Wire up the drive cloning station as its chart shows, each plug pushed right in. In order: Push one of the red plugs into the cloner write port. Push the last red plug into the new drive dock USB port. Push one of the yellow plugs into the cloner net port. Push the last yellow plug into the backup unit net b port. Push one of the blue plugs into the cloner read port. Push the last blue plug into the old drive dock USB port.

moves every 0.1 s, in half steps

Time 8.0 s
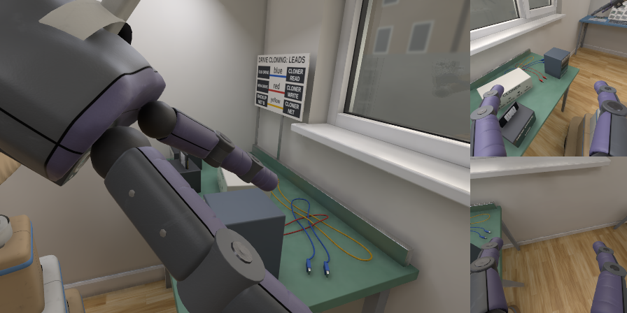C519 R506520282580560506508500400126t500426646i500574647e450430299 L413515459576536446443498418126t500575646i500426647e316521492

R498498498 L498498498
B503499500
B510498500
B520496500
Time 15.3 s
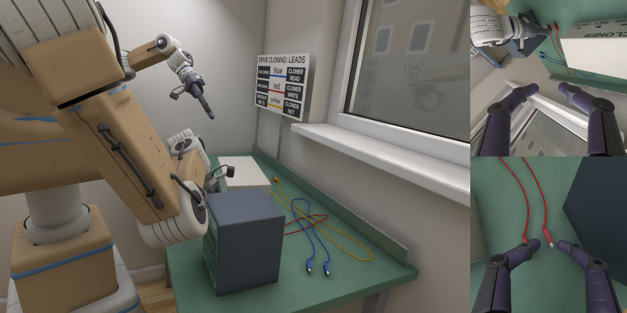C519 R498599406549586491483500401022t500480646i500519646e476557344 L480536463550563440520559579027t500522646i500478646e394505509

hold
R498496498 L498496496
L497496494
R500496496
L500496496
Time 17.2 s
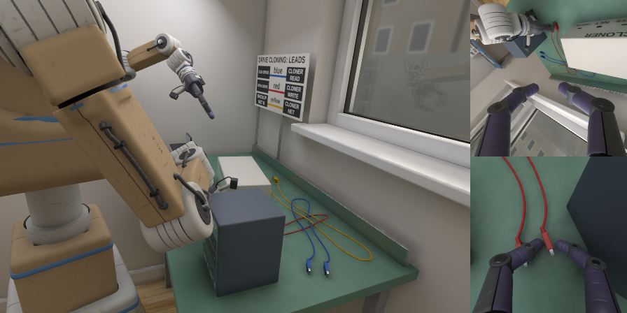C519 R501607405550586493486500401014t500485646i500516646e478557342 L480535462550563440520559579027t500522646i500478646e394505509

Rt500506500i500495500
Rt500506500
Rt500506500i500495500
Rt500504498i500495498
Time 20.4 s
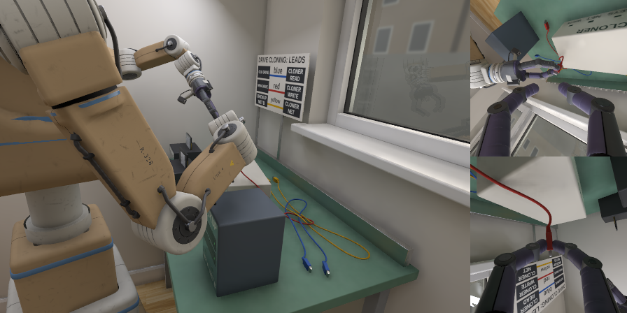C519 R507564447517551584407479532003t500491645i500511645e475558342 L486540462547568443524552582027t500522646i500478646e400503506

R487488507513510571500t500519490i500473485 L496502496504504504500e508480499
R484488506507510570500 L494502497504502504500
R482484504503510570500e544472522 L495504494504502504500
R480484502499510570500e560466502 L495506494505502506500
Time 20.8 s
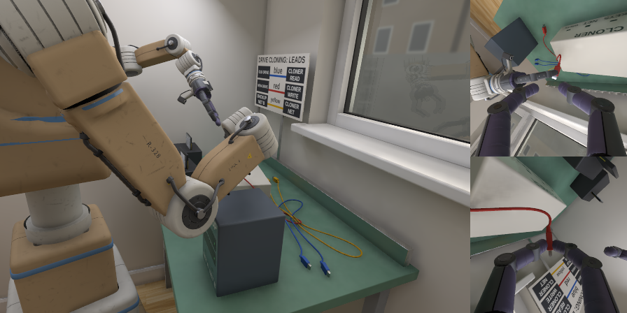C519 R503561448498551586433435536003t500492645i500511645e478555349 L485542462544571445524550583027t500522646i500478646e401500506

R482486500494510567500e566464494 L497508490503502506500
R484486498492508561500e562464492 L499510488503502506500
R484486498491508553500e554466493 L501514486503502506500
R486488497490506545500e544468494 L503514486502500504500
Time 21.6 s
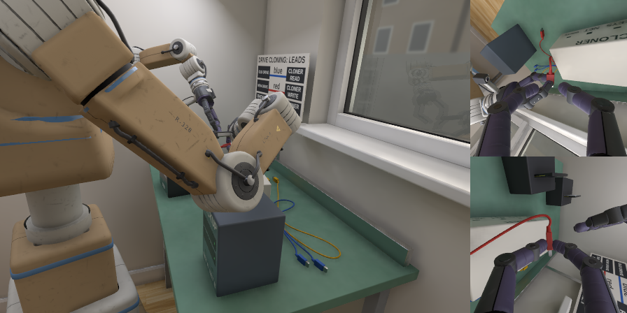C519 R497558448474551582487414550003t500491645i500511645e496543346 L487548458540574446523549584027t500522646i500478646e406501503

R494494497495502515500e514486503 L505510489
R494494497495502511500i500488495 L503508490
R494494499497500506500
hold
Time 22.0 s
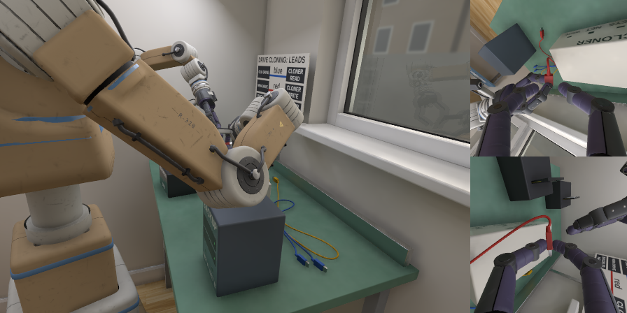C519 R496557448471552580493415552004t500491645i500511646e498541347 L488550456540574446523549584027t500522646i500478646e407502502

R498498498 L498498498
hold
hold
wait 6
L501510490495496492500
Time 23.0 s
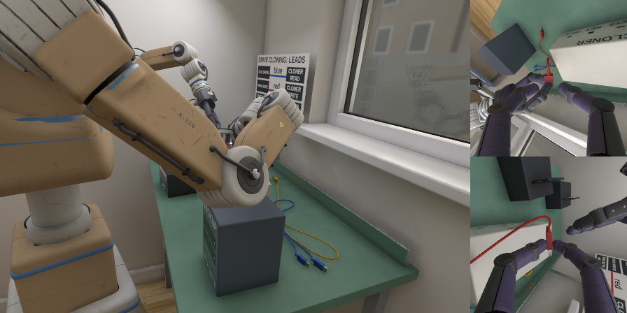C519 R496557448471552580493415552004t500491645i500511646e498541347 L488550456540574446523549584027t500522646i500478646e407503502

L504524484491492485500
L508528481491492485500
L512526479493494489500
L514520479
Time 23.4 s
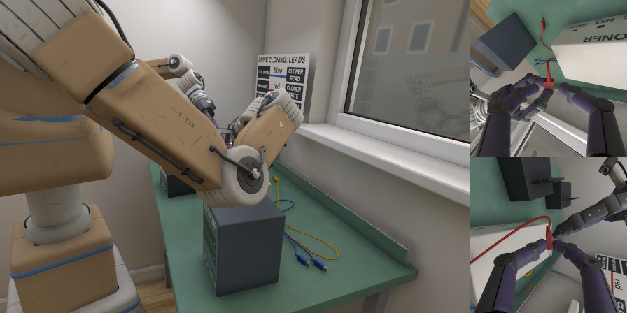C519 R496557448471552580493415552004t500491645i500511646e498541347 L490556453549567444523552582027t500522646i500478646e403512502

L510514483
L505508489
L500500496
hold
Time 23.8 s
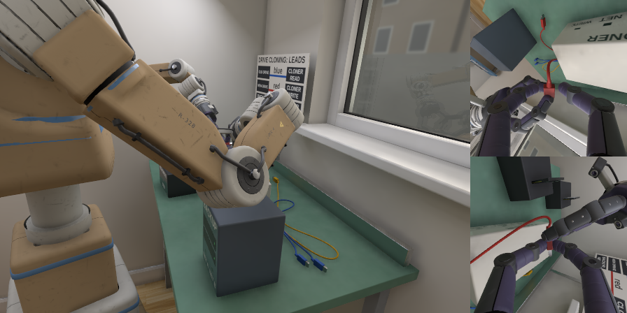C519 R496557448471552580493415552004t500491645i500511646e498541347 L492558450550566444524552582027t500522646i500478646e404513501

hold
hold
hold
hold
hold
L498498500
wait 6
L498496498
Lt500496500i500505500
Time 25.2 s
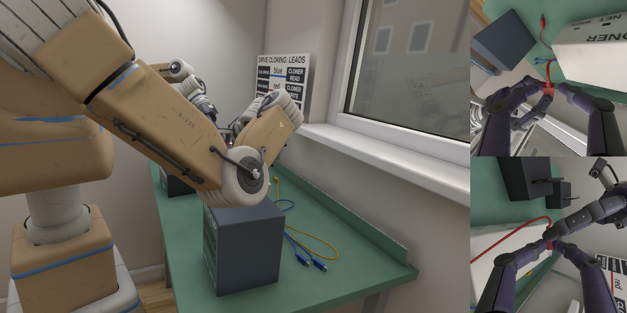C519 R496557448471552580493415552004t500491645i500511646e498541347 L492558451550566444523552582027t500522646i500478646e404513501

hold
Lt500496500
Lt500496500i500505500
Lt500496500i500505500
Lt500496500i500505500
Lt500498500i500505500
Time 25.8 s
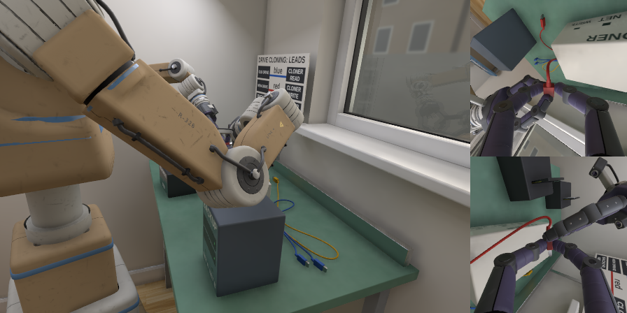C519 R496557448471552580493415552004t500491645i500511646e498541347 L492558451550566444524552582014t500516646i500485647e404513501

Lt500494498i500509496
Lt500484493i500523488
Lt500475487i500535479
Lt500475486i500535478
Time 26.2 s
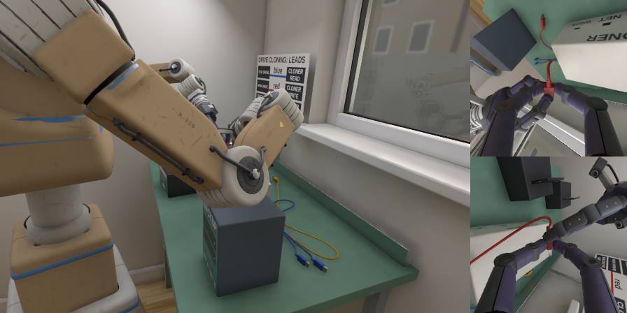C519 R496557448471552580493415552004t500491645i500511646e498541347 L492558451550566444524552582010t500514646i500488646e404513501

Lt500475486i500536478
hold
Lt500476487
hold
Rt500506498i500491497
Rt500502499i500497499
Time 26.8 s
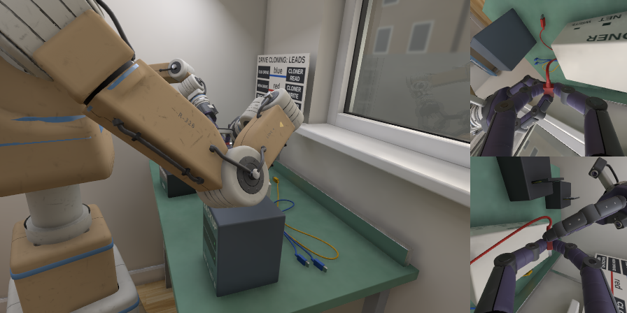C519 R496557448471552580493415552004t500491646i500512646e498541347 L492558451550566444523552582009t500513645i500487646e404513501

Rt500499500i500501500
Rt500496500i500503500
Rt500493500i500505500
Rt500491500i500507500
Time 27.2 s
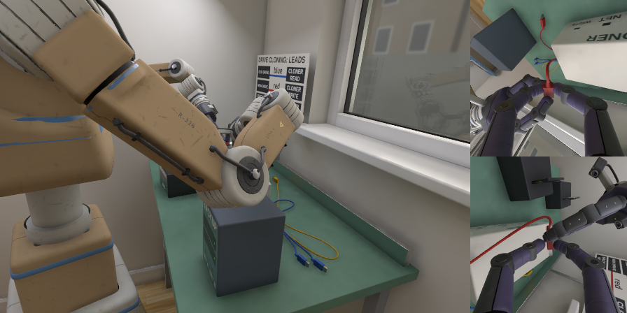C519 R496557448471552580493415552013t500485646i500515646e498541347 L492558451550566444523552582009t500513645i500487646e404513501

Rt500494500
Ri500502500
R500494496
R503488486e514490483
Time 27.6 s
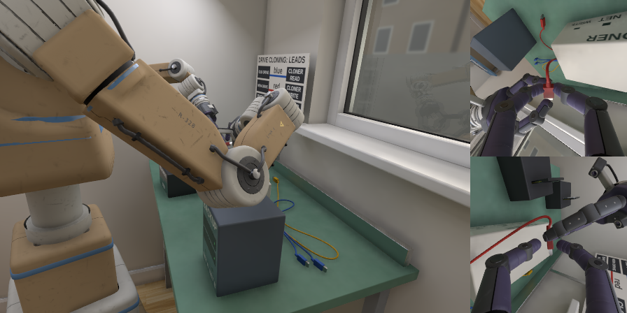C519 R497557447471552580493415552021t500481646i500519646e498541347 L492558451550566444524552582009t500513645i500487646e404513501

R507480471e527482465
R514472458e532476455
R518472458502500496500e534472453 L496502496500500502500
R521482472503502488500e526476457 L489514493505498508500
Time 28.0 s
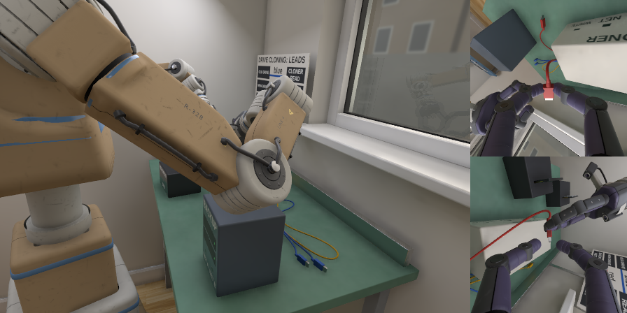C519 R500552439473552581491415552021t500481646i500519646e504537338 L492559451549567444523552582009t500513645i500487646e404513501

R527496489504502478500 L483528488507496513500
R531512507503500466500 L474540482512496519500
R532526517498500454500 L468554479516496523500
R532536523491498445500 L465564475520494524500
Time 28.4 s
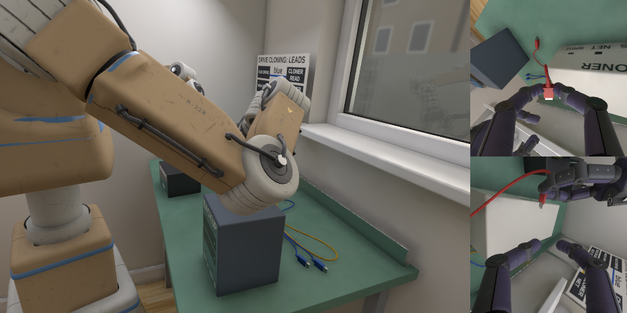C519 R508556442488558581468421552021t500481646i500519646e506535335 L486569447540578453513547588009t500513645i500487646e407514499

R533542525482494441500 L463572475525490526500
R530544523476492442500 L470570479526488522500
R526544520472490442500 L478566482528488517500
R522538516471490447500 L489558485529486511500
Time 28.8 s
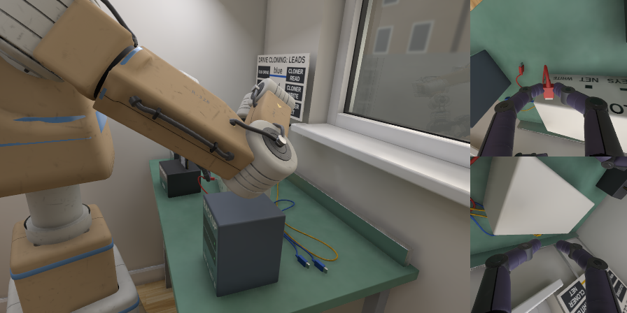C519 R514566446507569572440446559021t500481646i500518646e507532343 L481583443531590469501533595009t500513645i500487646e413517492

R517534512471490451500 L497550488529484507500
R513528509474490458500 L501542492526486503500
R511522505477490466500 L503534494522488500500
R508516503481492472500 L502526496520490498500
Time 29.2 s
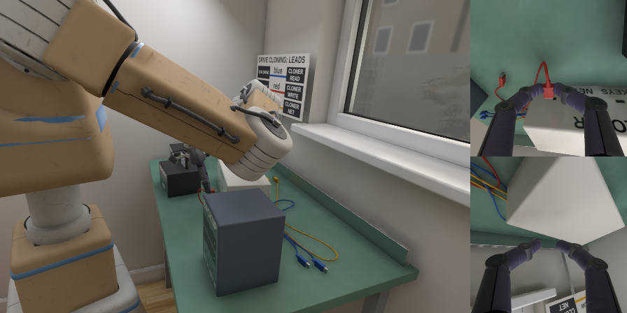C519 R519573448526577558422481560021t500481646i500518646e507528352 L482594442531595491489513599009t500513645i500487646e420519483

R504514502484494479500 L502518498518492498500
R502510500486496483500 L502514498514494499500
R502506500489498485500 L502510496512494499500
R502504500493498489500 L498508498510496497500
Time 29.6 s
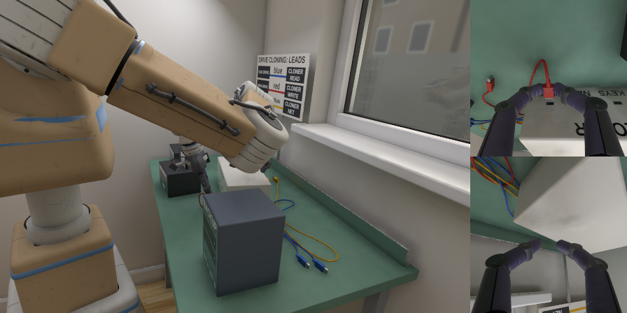C519 R520576448533579552419495559021t500481646i500518646e506527356 L483598442531595501485504599009t500513645i500487646e423521478

R500502500495498492500 L498504498508498497500
R500500500 Le507494491
R498498500498500498500 L498498498
hold
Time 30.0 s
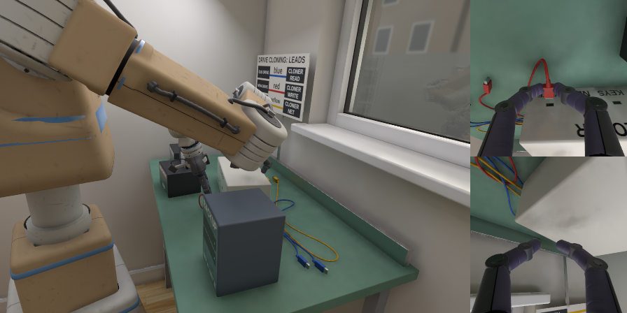C519 R521576448536579550418500558021t500481646i500518646e505526357 L483598442532595505484501599009t500513645i500487646e424521476

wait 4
R496496498
hold
hold
R496498500 L500498500
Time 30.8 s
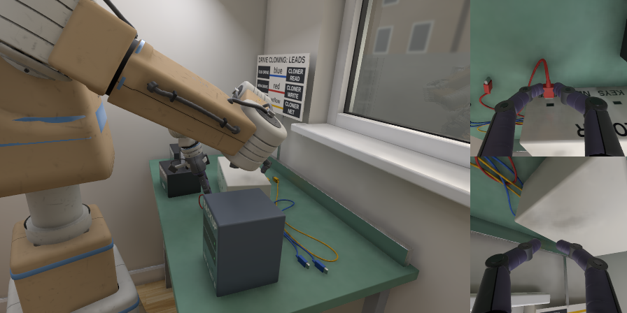C519 R520576448536579550418500558021t500481646i500518646e505526358 L483598442532595505484501599009t500513645i500487646e424521476

R496506500t500504500i500496500 L504498502502498496500
R498514498 L510500503503498494500
R498518498t500504500 L512500503501498492500
R498518498t500504500i500496500 L512498503501498492500
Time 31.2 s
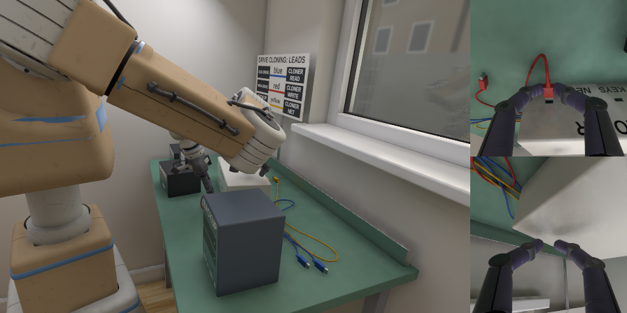C519 R520580448535579550418500558013t500485646i500515646e505527357 L485599443536593506483500598009t500513645i500487646e424521476

R498516498t500504500i500496500 L510498503
R498516496t500504500 L510498501
R496518498t500504500i500496500 L508498499
R494520499500500500500t500499501i500496501 L506498501
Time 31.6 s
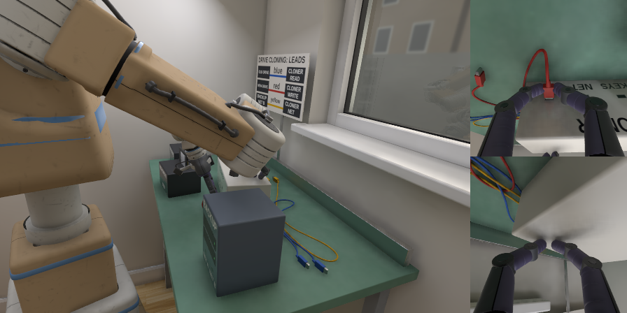C519 R520582448537578551419500558006t500489645i500511646e505528356 L488599443537593507482500598009t500513645i500487646e424521475

R494520499
Ri500496500
Ri500495500 L502498502
hold
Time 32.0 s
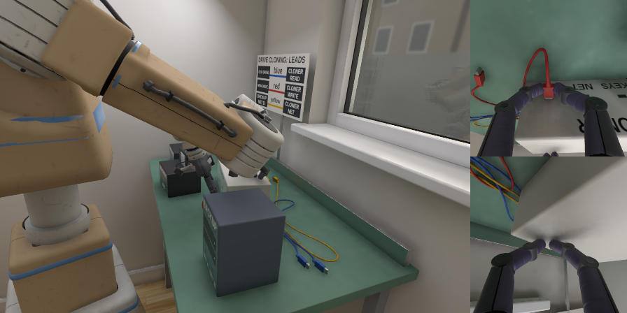C519 R520582448537578551419500558003t500488646i500507646e505529356 L488599443537593507483500598009t500513645i500487646e424521475

Rt500505498i500492497
Ri500494497
hold
L504496502
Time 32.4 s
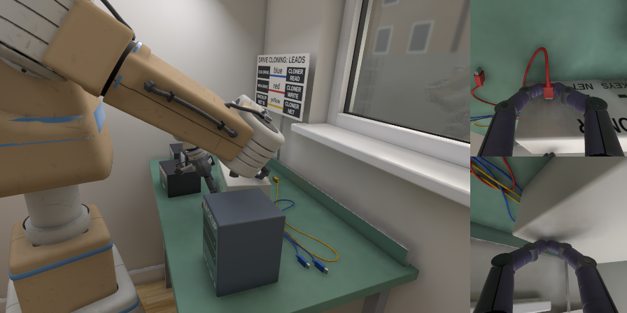C519 R521582448537578551419501559000t500490644i500504645e505529356 L488599443537593507483500598009t500513645i500487646e424521475

L508496503
L512496503
L512496503
L512496503
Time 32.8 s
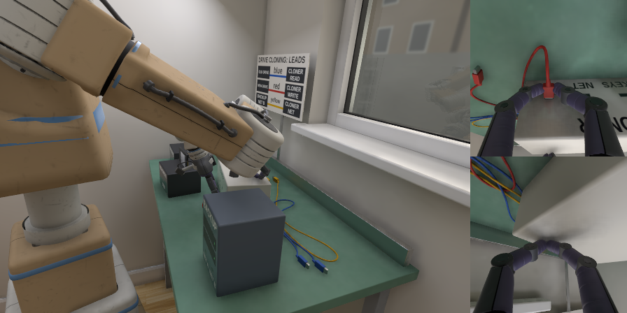C519 R521582448537578551419501559000t500490644i500504645e505529356 L489599443537593506483500598009t500513645i500487646e425521474

L512496503
hold
L508496501
L508496503
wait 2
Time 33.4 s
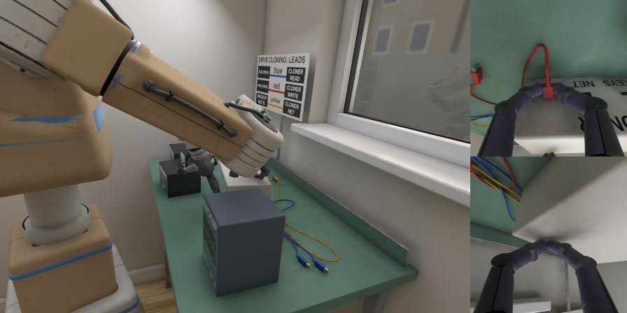C519 R521582448537578551419501559000t500490644i500504645e505529356 L490599443537593506483500599009t500513645i500487646e425520474

Rt500502500i500499499 L504496500t500486494i500522490
R492514499t500498501i500505500 L498494498t500499500i500502500
R492492501t500493502i500512502 L492482499498502498500t500502500i500498500
R492468501t500491502i500514502 L486466497496504498500t500504500i500496500
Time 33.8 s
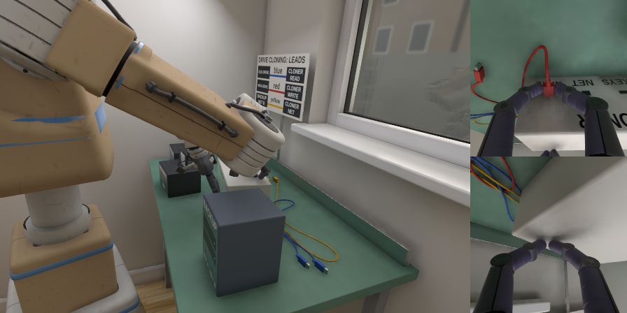C519 R520582448536579550419500558007t500486645i500510645e505528356 L489597443538593505484501599014t500515646i500485647e425520475

R494450501498496498500t500491502 L482450498492506497500t500506499i500493499
R496450498495488492500t500496501 L480440496489506493500t500506500i500493500
R500462498489476485500 L484436498487506489500
R506474497482466480500 L490436497487508487500t500502501
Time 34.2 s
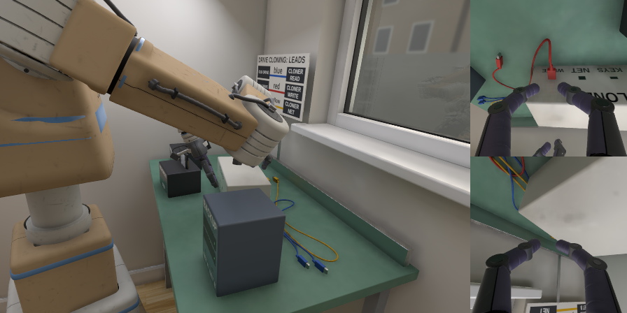C519 R520573448536579550412510547021t500480646i500518646e506524358 L486585442544590496488510599026t500521645i500479646e421517483

R508482495475458474500i500501500 L501444492484512483500
R509492493471452471500 L511456485482514478500
R509498491469448469500 L516468478481512474500
R509500489469448471500 L522476478483510471500
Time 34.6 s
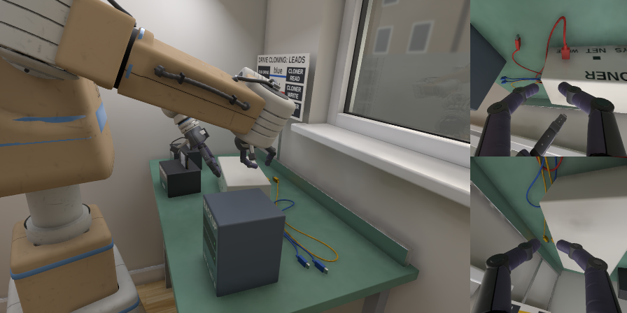C519 R523572446536581547407536509022t500481646i500519646e509517360 L489576439557580481500523597027t500522646i500478646e413518491

R510504483467446473500 L528482475483510467500
R510506481465446475500 L528488475484506463500
R510506479465446475500 L524492478486502459500
R510504477468448477500 L520494480488496459500
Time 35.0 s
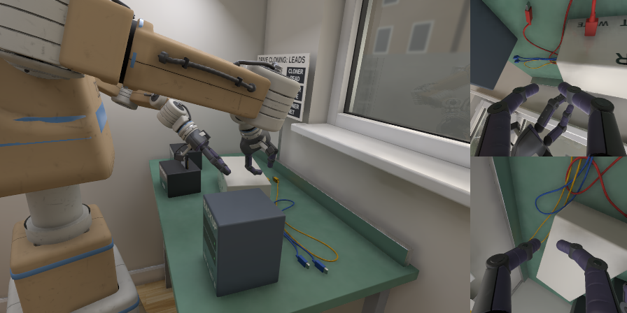C519 R525574443534585540421549463022t500481646i500519646e510511361 L496573434574561472510531594027t500522646i500478646e404528493

R511504473468450481500 L514494483490492459500
R509504471466452483500 L509490485492488459500
R509504471466452483500 L499488488496484460500e463552473
R511502469468452483500 L491484493499480466500e471548467
